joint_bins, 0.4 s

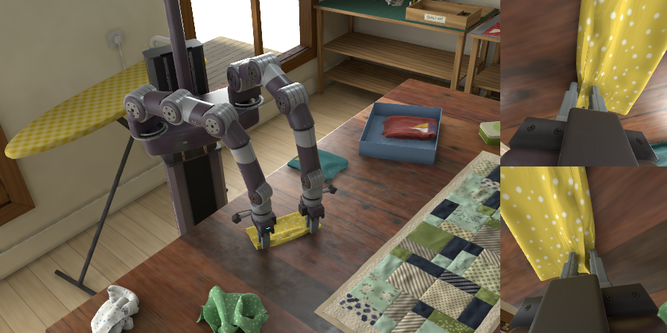R joints -32 83 -2 79 5 21 -57, 423 49 15, -5 1 -100, 99 -9 -5, 24. L joints 6 64 33 69 -2 17 -99, 442 233 14, -6 1 -100, -99 10 6, 24. Torso joints 853. Base. Camera 1606 -467 1214, -76 32 -56, 44 90 -9

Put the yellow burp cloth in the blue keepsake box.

126 126 129 131 128 125 129 42 129 125 131 132 130 122 125 42 128 128 128 128
